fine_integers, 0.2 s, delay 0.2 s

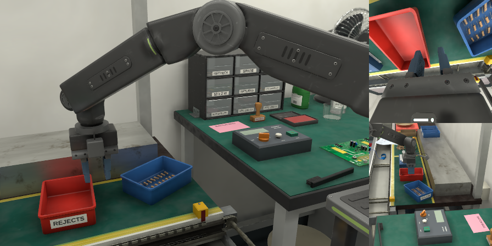R 442 400 43, 0 0 -100, -3 -100 0, 32. Camera -238 462 378, 88 -35 -32, -37 -93 0
44240,39951,4324,31386,-539,12,3239

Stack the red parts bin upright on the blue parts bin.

44708,41445,3858,31380,-813,12,3239
